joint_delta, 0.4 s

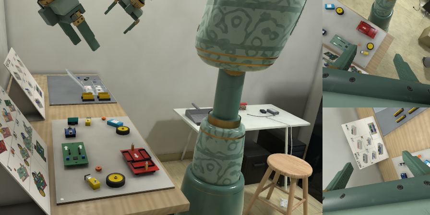R joints 84 55 -110 110 47 -66 -1, 529 -286 1308, 69 -7 -72, -72 -21 -66, 110. L joints 52 53 -47 60 153 -145 113, 402 413 1305, -38 -46 -80, -77 64 0, 82. Torso joints 723. Base. Camera 118 1111 1410, 11 -94 -33, -99 -15 9

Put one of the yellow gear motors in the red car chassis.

R500500500505500494504500 L497503502503500501498500 B523474490
